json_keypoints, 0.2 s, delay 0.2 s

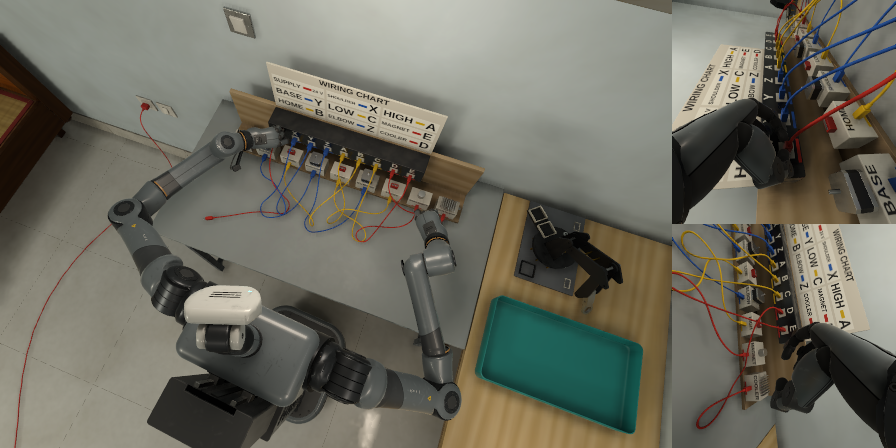R 570 -297 1004, 48 -26 -84, 65 74 14, 16, tips 18 23 107, 26 69 109, 6 44 75, -13 40 67. L 688 299 959, 74 9 -67, -29 94 -19, 4, tips 16 -32 108, 25 -58 110, 6 -45 63, -14 -43 57. Base. Camera 94 -193 2108, 31 14 -94, 41 -91 0
{"right": {"points": [512.5, -266.3, 1105.4, 557.7, -310.4, 1001.8, 581.5, -283.5, 1007.1], "thumb": [17.6, 23.4, 107.1], "index": [26.0, 69.0, 108.7], "middle": [5.6, 43.5, 75.1], "ring": [-13.1, 39.9, 66.6]}, "left": {"points": [599.5, 287.7, 1039.5, 684.9, 309.6, 957.2, 691.6, 287.5, 961.7], "thumb": [16.4, -31.5, 107.6], "index": [24.9, -57.6, 110.1], "middle": [5.6, -45.5, 63.4], "ring": [-13.6, -43.5, 56.6]}, "base": [0.0, 0.0, 0.000]}

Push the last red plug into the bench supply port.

{"right": {"points": [512.0, -266.3, 1105.7, 557.2, -310.4, 1002.2, 581.0, -283.5, 1007.4], "thumb": [17.7, 22.6, 107.6], "index": [25.8, 69.0, 108.6], "middle": [5.6, 43.5, 75.2], "ring": [-13.3, 40.3, 66.0]}, "left": {"points": [559.2, 285.2, 1067.7, 638.8, 320.3, 982.9, 652.7, 286.1, 990.2], "thumb": [17.4, -22.8, 107.6], "index": [26.3, -69.2, 108.6], "middle": [5.6, -43.0, 71.7], "ring": [-13.5, -41.8, 62.6]}, "base": [-0.1, 0.0, 0.001]}
